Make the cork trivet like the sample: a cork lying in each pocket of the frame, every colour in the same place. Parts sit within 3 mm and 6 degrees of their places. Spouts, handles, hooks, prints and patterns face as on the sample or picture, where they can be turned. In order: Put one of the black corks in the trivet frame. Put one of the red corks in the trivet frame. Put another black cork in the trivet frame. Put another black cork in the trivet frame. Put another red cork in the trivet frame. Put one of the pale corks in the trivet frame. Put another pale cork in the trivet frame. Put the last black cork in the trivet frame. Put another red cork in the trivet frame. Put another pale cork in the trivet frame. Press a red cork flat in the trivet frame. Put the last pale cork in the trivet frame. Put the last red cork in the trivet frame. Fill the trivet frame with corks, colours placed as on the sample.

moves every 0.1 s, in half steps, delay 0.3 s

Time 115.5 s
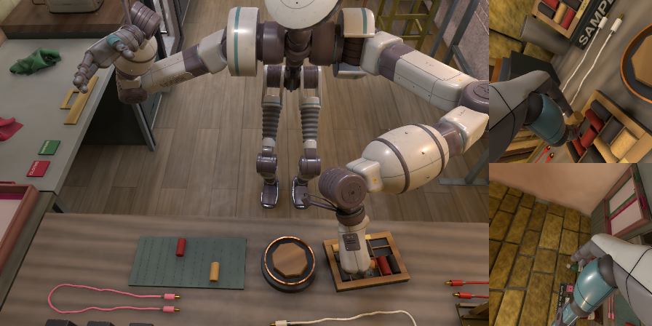C552 R407630435527485405411532469119t521486652i530630654m506630655e376728537 L568722344546588513503484599008t521462653i524424655m509444579e645660418

L510510498500492498500
hold
L500500500
hold
L500500500
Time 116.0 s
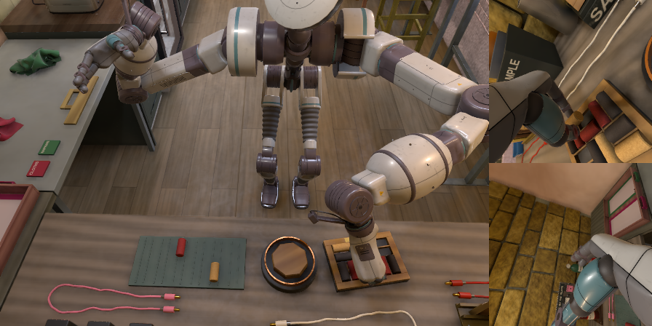C552 R407630435527485405411532469119t521486652i530630654m506630655e376728537 L576727344545586521487483598008t521462653i524424655m509444579e645663418

L500502500
L498508498500498500500e494494498
L494514498500494498500e486500493
L494518498e488504494
L496518498
L502516500
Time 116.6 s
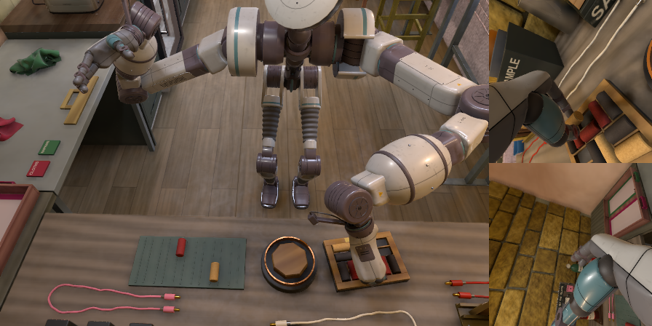C552 R407630435527485405411532469119t521486652i530630654m506630655e376728537 L576728344546586522486483598008t521462653i524424655m509444579e645663418

L502508500
hold
hold
hold
L498500498
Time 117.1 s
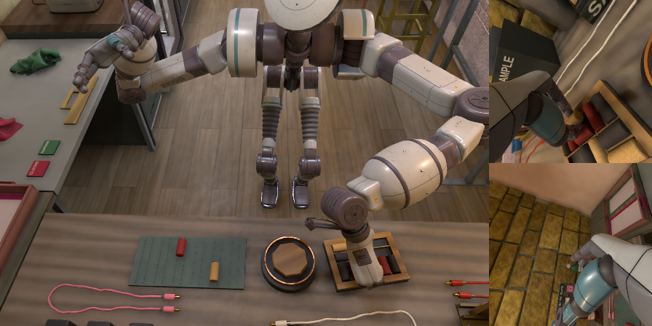C552 R407630435527485405411532469119t521486652i530630654m506630655e376727537 L575732343546586523483483597008t521462653i524424655m509444579e643664417

hold
Lt502489497i501509498
hold
hold
hold
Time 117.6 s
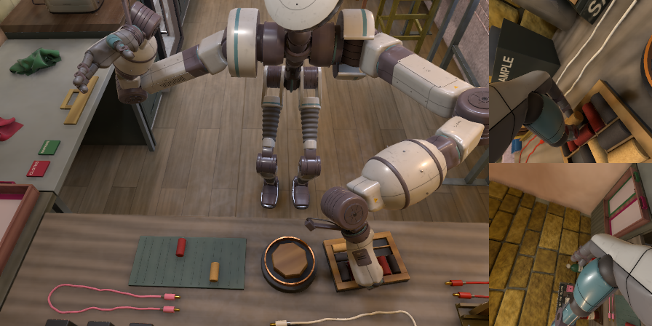C552 R407630435527485405411532469119t521486652i530630654m506630655e376728537 L575732343546586523483483597008t521462653i524424655m509444579e643665417

Lt502493498i501507498
Lt500498500i500502500
Lt500501500i500499500
hold
Lt500501500
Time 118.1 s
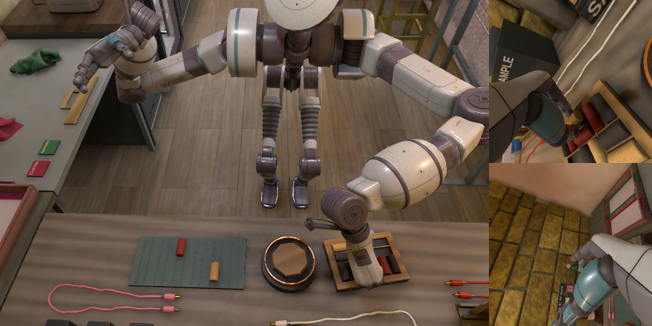C552 R407630435527485405411532469119t521486652i530630654m506630655e376728537 L575732343546586523483483597007t522461653i523423655m509444579e643665417

Lt500501500i500499500
Lt500503500i499497500
Lt500504500i499496500
hold
Lt500501500m500501506
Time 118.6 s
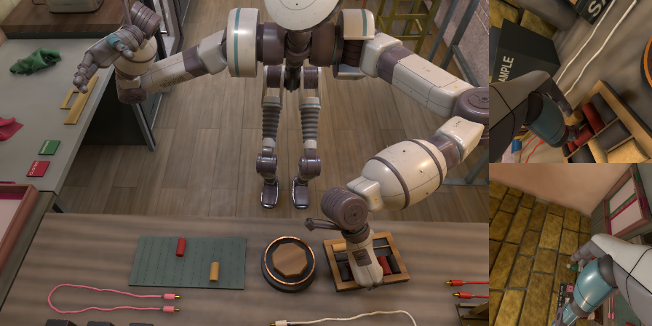C552 R407630435527485405411532469119t521486652i530630654m506630655e376728537 L575732343546586523483483597010t521463653i523421655m509444579e643665417

L500498500i500500499m500502509
L500490500t500499500m500502507
L498476502m500502505
L490460502500504502500i500501500m500501504
L476448503500512502500m500500503
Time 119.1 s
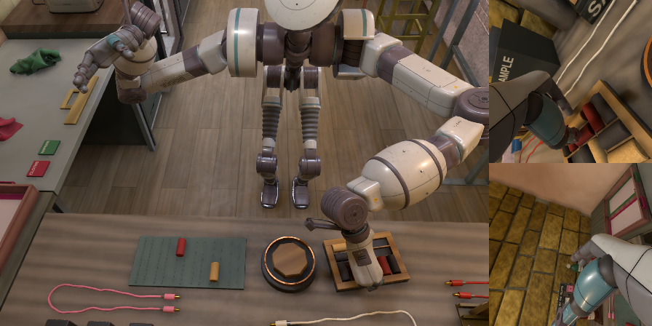C552 R407630435527485405411532469119t521486652i530630654m506630655e376728537 L575732343546586523483483597015t521467653i523417656m509445582e643665417

L458448504498522502500m500500503e488472500
L440452508498530502500m500499502e482472497
L426460507498536502500m500499502e478476495
L418472509498538502500e478488493
L416478507496540504500m500499502e480492493
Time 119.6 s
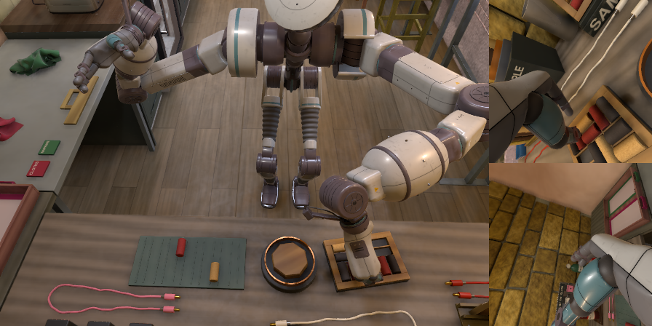C552 R407630435527485405411532469119t521486652i530630654m506630655e376728537 L570722343547587519491484598013t521466653i523418655m509447590e642660417

L414486509496540504500e476496491
L416490509498540504500e478500491
L416494509498540504500e478502491
L416496507498540506500e478504491
L416500509498540506500e478506491
